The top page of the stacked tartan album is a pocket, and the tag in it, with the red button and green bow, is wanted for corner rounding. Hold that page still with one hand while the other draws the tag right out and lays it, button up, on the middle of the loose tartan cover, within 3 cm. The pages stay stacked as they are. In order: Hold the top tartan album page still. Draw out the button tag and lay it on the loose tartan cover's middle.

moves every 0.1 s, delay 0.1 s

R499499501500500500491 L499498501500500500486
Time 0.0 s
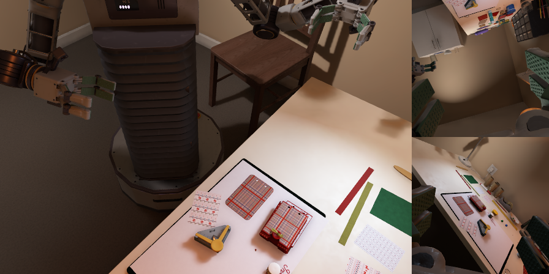C550 R441625380595520476485460409112e353669471 L583607425441520422580499440112e561656528

R502500499 L498501497500501499500
R507501496500501500482 L496505491500501497472
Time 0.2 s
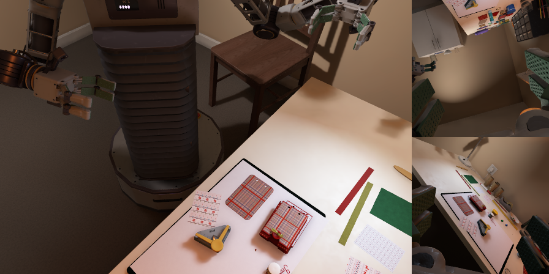C550 R441625380595520476485460409103e353669471 L583607424441520422579499439101e561656528

R516503492501502500500 L493511481500503494500
R524506488503503500489 L490516472499505491485
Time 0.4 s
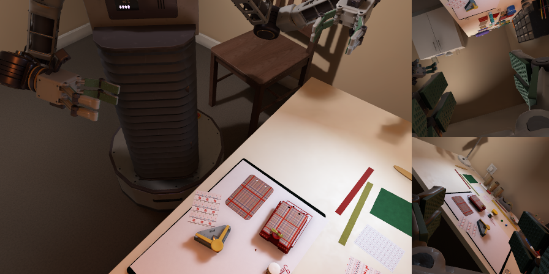C550 R444626378595520475484461409094e354669469 L581610420440523423578495438083e562655526

R531509483504505500500 L489520466499506488500
R536511480504507501489e525505484 L488522464499507485478
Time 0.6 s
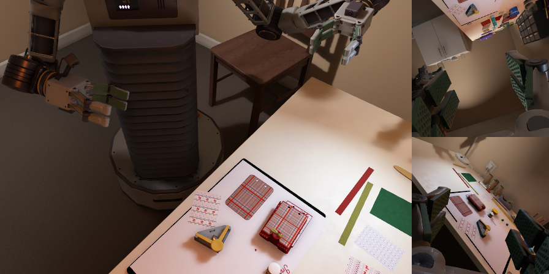C550 R451628374594521472481464409084e358670465 L579615412438527426574488434069e566655524

R538511480505508501500e530505483 L488522465499508483500
R539511479505508501489e531504483 L488521467499508483479
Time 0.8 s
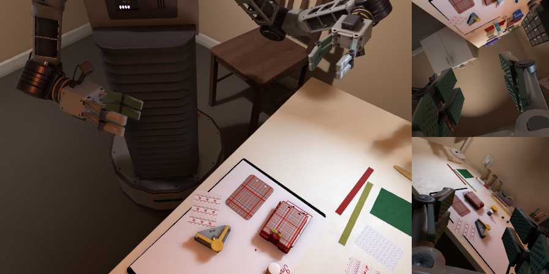C550 R460631369592523468476467409075e364671462 L576620404438534430568479430053e570652520

R539511479506509501500e533503484 L489519470500508483500
R539511479506510501489e536502486 L490518471500508483479
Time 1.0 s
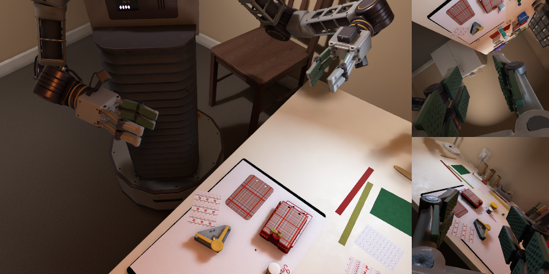C550 R469634364589526463471471409065e371671458 L574625397438542434560470425040e575650516

R539511479507510501500e539501488 L491517471499508483500
R539511479507511501490e542499489 L490517472499509483479
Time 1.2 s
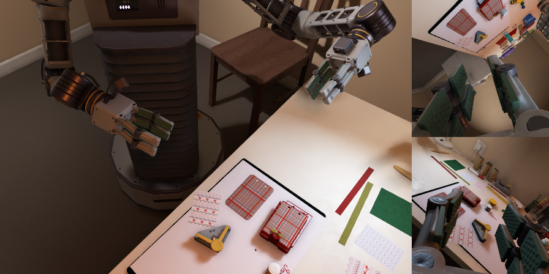C550 R478637359586528458464476410056e379672455 L572629390440550438550463422024e580646512

R540510479507511501500e543497490 L491516473499509483500
R540511479507511501492e541495488 L491516473499508483484
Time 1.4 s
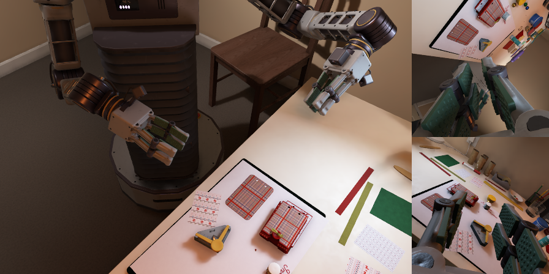C550 R487640354583531453457480412047e389671453 L570633384442557442539457419010e584642508

R539511479507511501500e534491484 L491516472499508483500
R539511479507511501500e527487478 L490516473499508483500
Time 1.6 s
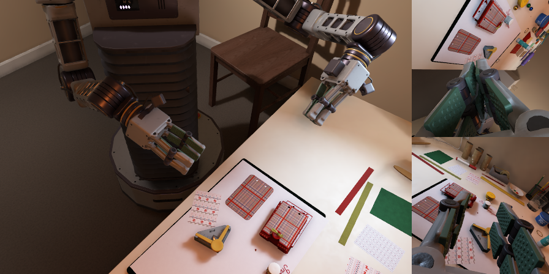C550 R496643349578535448451485414040e396669449 L568638378446564445528452417000e589637503

R538511479507511501500e523484474 L491515473498508484500
R537511480507510501500e525482475 L491516473498508484500
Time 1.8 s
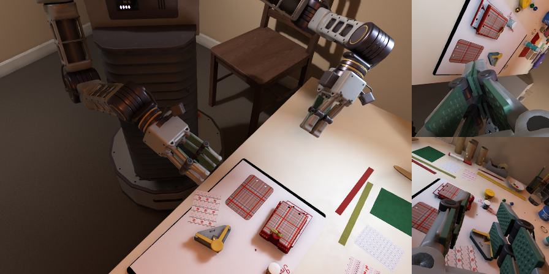C550 R505645344574538444444489418040e401666443 L566642371450569448516448416000e592632498

R534510482506509501500e519480473 L492514475499507485500
R528507486505507501500e503476464 L494511480499506488500
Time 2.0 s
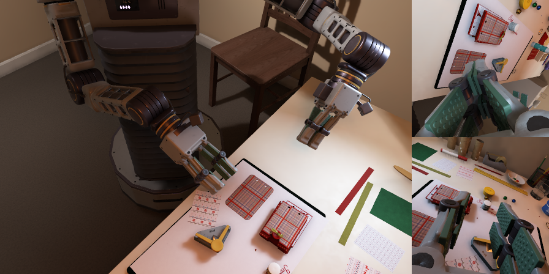C550 R513648339570542441439492421040e405662438 L564645365456575450505447416000e595627492

R522507488504506501500e491471457 L494509483499505490500
R520508488503505500500e492466457 L494509483499504490500e496506477
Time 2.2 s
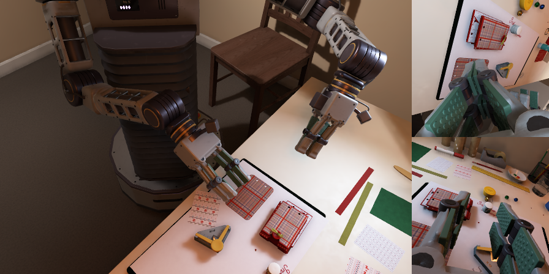C550 R519650336567544440435494424040e403656429 L563648362460578452498446416000e596625488

R523510486504505500500e502462461 L493512479499505489500e486522470
R527512484505506501500e516460468 L491516475499507488500e480528465
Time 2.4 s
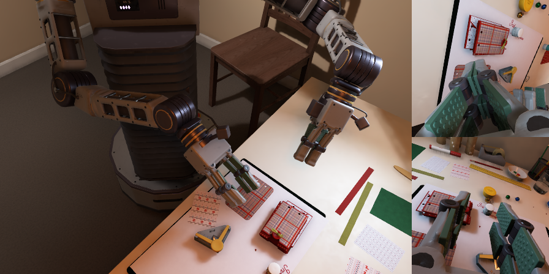C550 R524652333564545438432496426040e403648420 L562651357464580452490446416000e593629482

R528514484504506501500e527464478 L490519473499507487500e482520465
R527514486504505500500e531468487 L491521473499506487500e485512468
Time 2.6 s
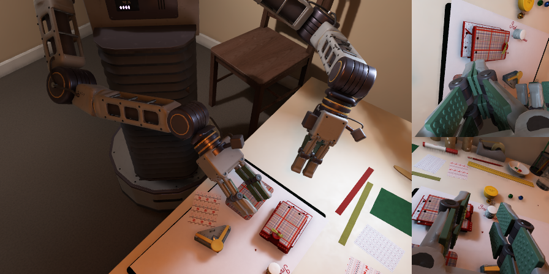C550 R531656329561548437429497430040e409640415 L560656351470583454480447417000e589633474

R525515487504504500500e533469491 L491522474499506488500
R522516488502503500500e533470495 L491523475499505490500
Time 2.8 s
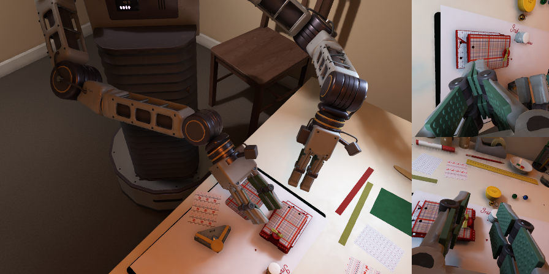C550 R537659326559550436427499432040e415634413 L559661344475586455472449419000e586635468

R518518490501503500500e533473499 L492525477499503492500
R513516492e529478502 L494522482499502495500
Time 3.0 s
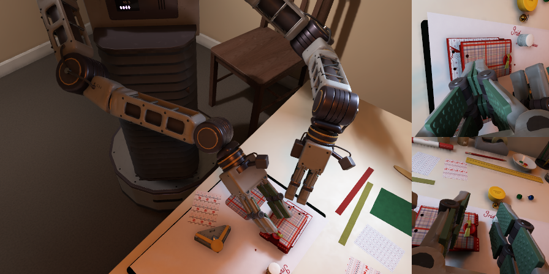C550 R541664323557550435425500434040e422628413 L557667339479587455466451420000e583637463

R507512496e521486503 L495516489
R502506499 L497508496
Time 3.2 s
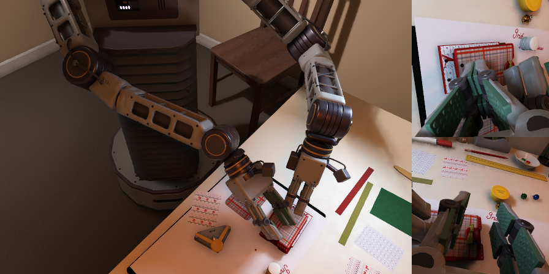C550 R543667322557550435425500434040e426625413 L556672336480587455465451420000e580638460

L499501500
L499499501
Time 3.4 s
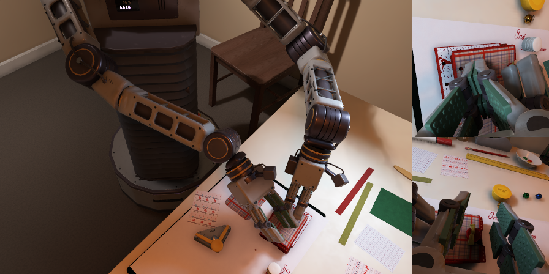C550 R544668322557550435425500434040e426625413 L556672336480587455465451420000e580639460

hold
hold
R499498501
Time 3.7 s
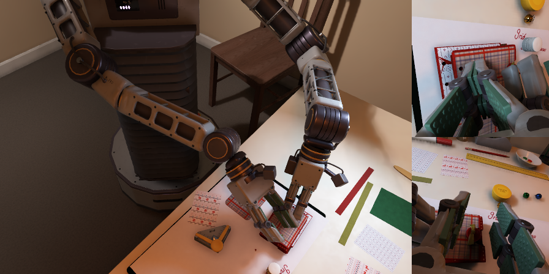C550 R544668322557550435425500434040e426625413 L556673336480587455465451420000e580639460

L499497501
L499496502
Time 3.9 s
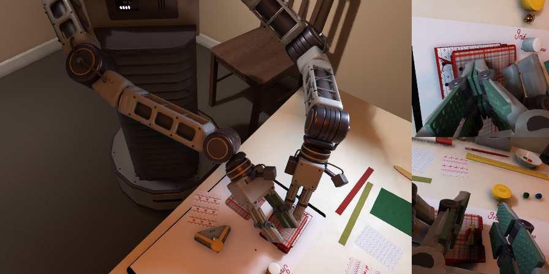C550 R544668321557551435425500434040e427625413 L556673336480587455465451420000e580639460

L499496502
hold
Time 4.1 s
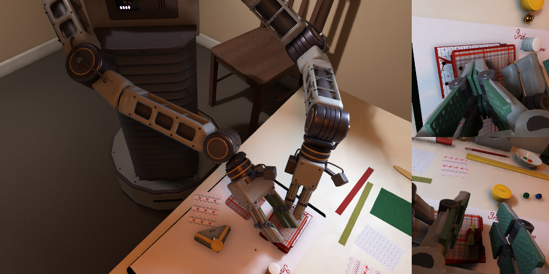C550 R544668322557550435425500434040e427625413 L556672336480587455465451420000e580639461

hold
hold
L501501499
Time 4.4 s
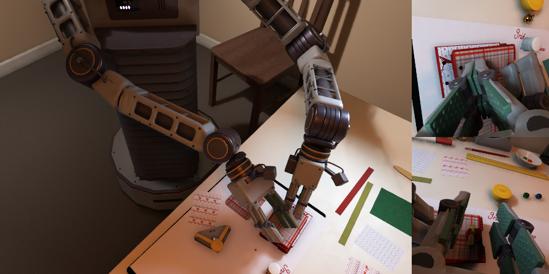C550 R544668321557551435425500434040e427625413 L556672336480587455465451420000e580639461

L503505497
L503506497
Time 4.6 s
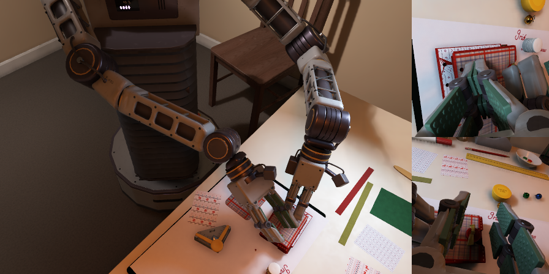C550 R544668322557550435425500434040e427625413 L557674335480587455465451420000e580639460

L503506498
L502505499
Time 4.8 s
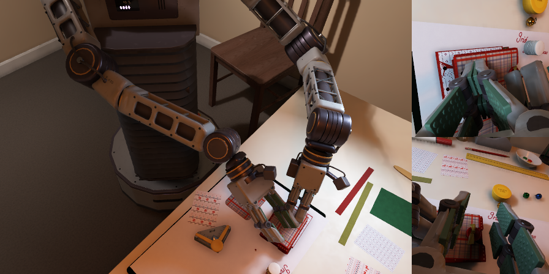C550 R544668322557550435425500434040e427625413 L557674334480587455465450421000e580639460

hold
hold
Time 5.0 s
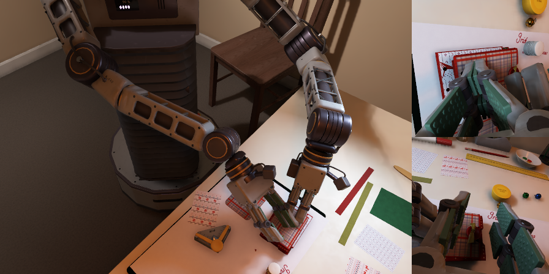C550 R544668322557550435425500434040e427625414 L557674334480587454465450421000e579639460

hold
L501504501
hold
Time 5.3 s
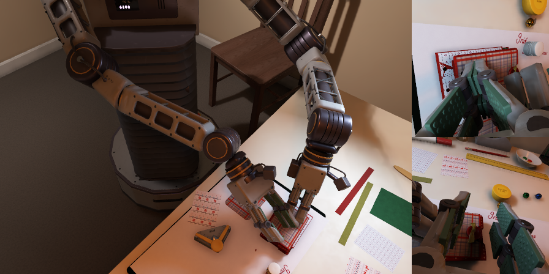C550 R544668322557550435425500434040e427625414 L557674334480587454465450421000e579639460

hold
R499499502
R499502502 L501503501
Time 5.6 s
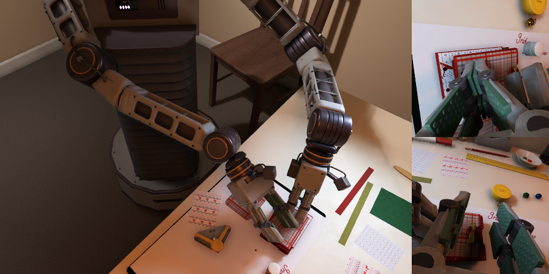C550 R544668322557550435425500434040e427625414 L557674334480587454465450421000e579639460

R499504502e505496500 L501502501
R500504501e505493500
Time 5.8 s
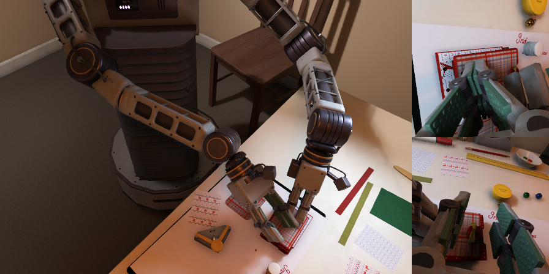C550 R544669322557550435425500434040e427624414 L557674334480587455465450421000e579639460

R499503501e506494500
R499504502e505496501
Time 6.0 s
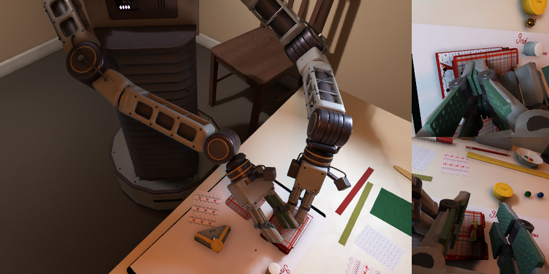C550 R544670322557550435425500434040e428623413 L557674334480587455465450421000e579639460

R498503502e505497500
R498503501e505497501 L500501501
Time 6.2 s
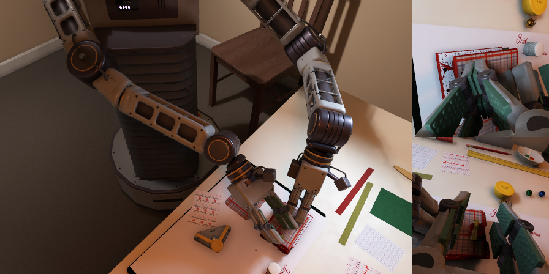C550 R544671322557550435425500434040e428623413 L557674334480587455465450421000e579639460

R499498501e504499503
R498498501
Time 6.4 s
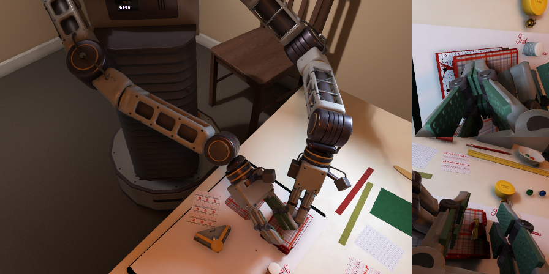C550 R544671322557550435425500434040e428623413 L557674334480587455465450421000e579639459

hold
hold
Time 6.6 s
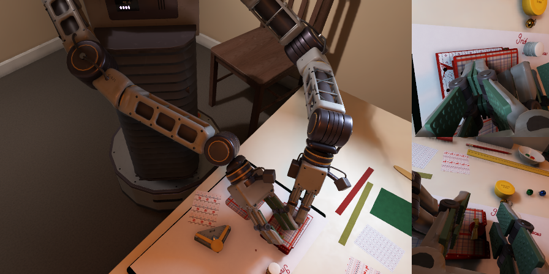C550 R544671322557550435425500434040e428623413 L557674334480587455465450421000e579639459

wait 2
R500498500500500500493
R500498499500500500477
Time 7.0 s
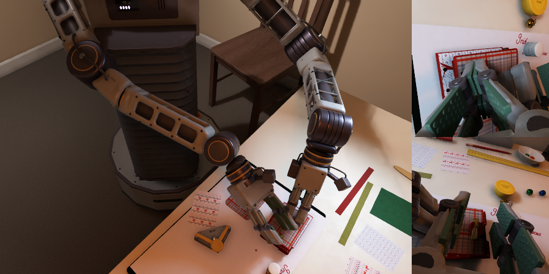C550 R544671322557550435425500434040e428623413 L557674334480587455465450421000e579639459

R500498499e509492502 L500502502
Re506494501
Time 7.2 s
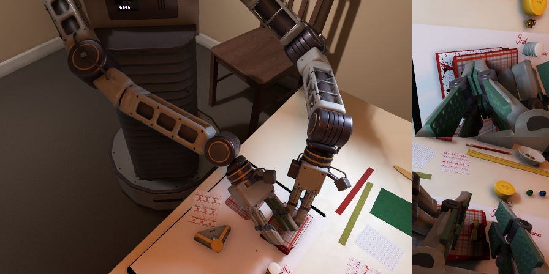C550 R545671321557551435425500434023e429621413 L557674334480587455465450421000e579639460

R498498501
hold
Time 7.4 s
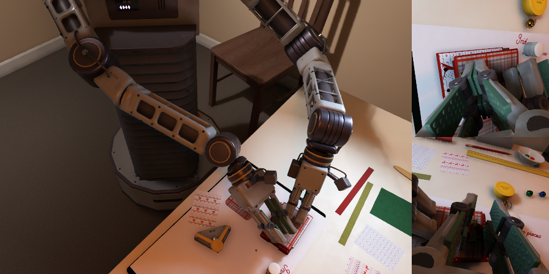C550 R545671321557550435425500434022e429621413 L557674334480587454465450421000e579639460

R497498500500500500494
R495497497500500501500 L500502501
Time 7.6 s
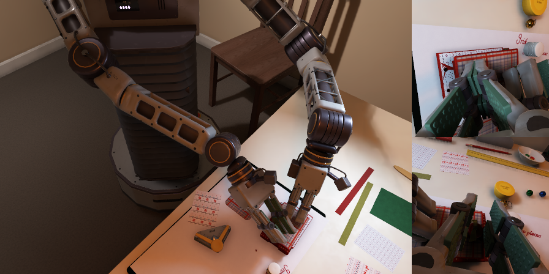C550 R545671321557551435425500434022e429621413 L557674334480587454465450421000e579639460

R493497494499500501500e503492499
R491497492498500501500e502491498
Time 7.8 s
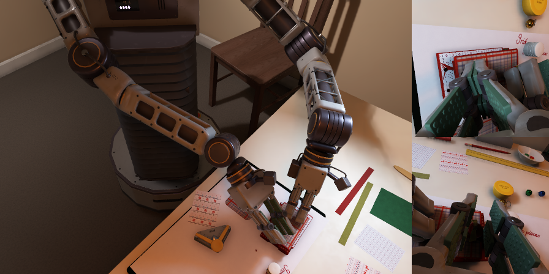C550 R544671320557551435425499434021e429620412 L557674334480587455465450421000e579639459

R488497489498500502500
R487496487498500502500
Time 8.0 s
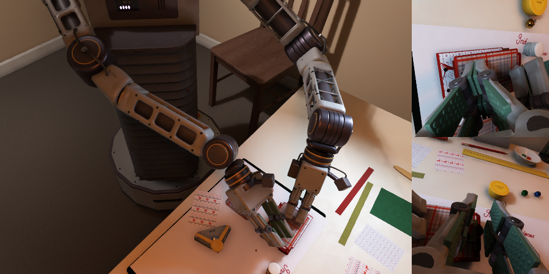C550 R542671317556550434425497434021e428618412 L557674334480587455465450421000e579639460

R486496486497500502500
R486496486497500502500
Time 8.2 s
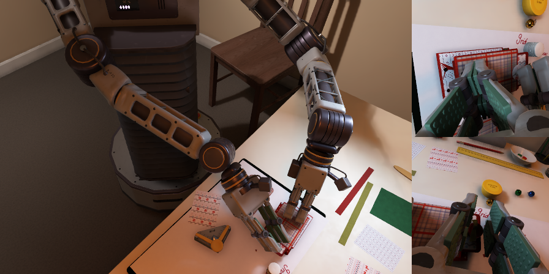C550 R539670314555550434425495434021e428618411 L557674334480587455465450421000e579639460

R486495485497500502500
R485494485497500502500
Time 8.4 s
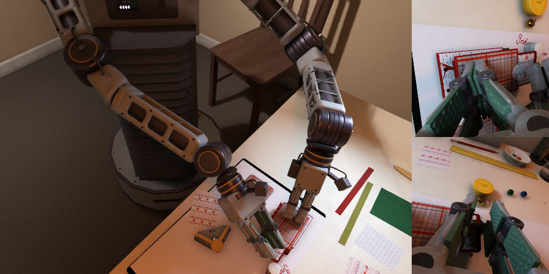C550 R536670310555550432425492434021e428617411 L557674334480587455465450421000e579639460

R486495486
R486496487
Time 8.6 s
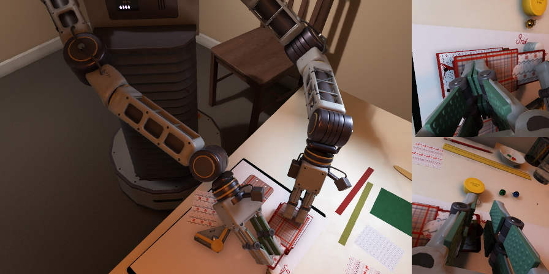C550 R533669306554549432425490434021e428616410 L557674334480587455465450421000e579639460

R489496491
R491496494
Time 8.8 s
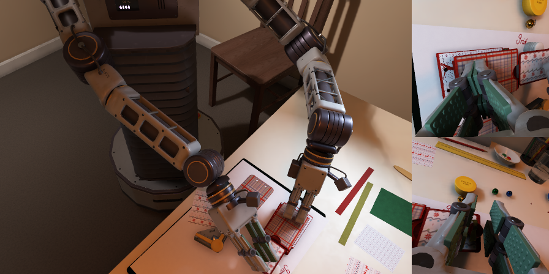C550 R531669303554549432425490434021e428615410 L557674334480587455465450421000e579639460

R495497498
hold
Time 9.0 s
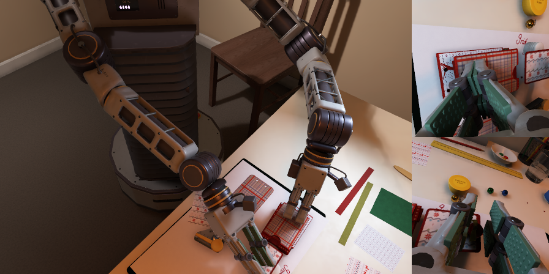C550 R529668302554549432425490434021e429615411 L557674334480587455465450421000e579639460

hold
hold
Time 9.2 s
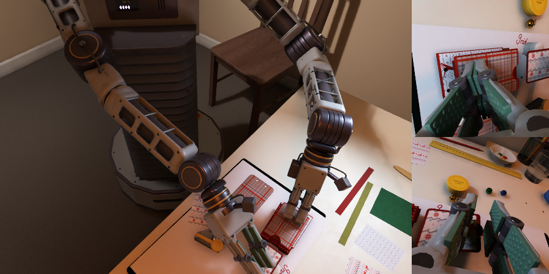C550 R529668301554549432425490434021e429615411 L557674334480587455465450421000e579639460

hold
hold
R497492504 L500500502
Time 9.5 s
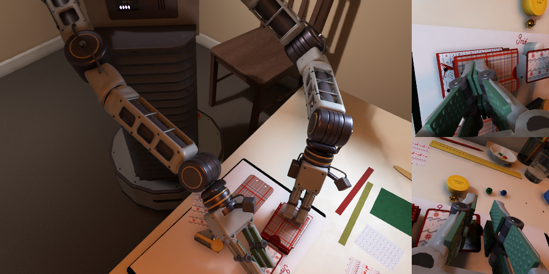C550 R529668301554549432425490434021e429615411 L557674334480587455465450421000e579639460

R496486506 L500498502
R495486512 L500495503
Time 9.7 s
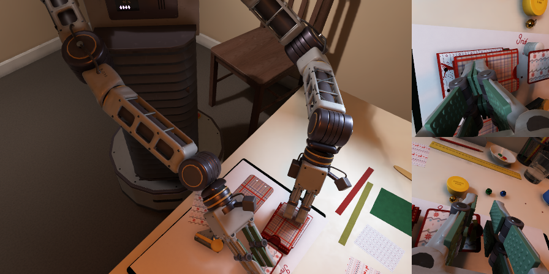C550 R529666302554549431425490434021e425615409 L558674334480587455465451420000e580639460

R495489520501500499500 L500492503
R496491524 L501489504500500500510
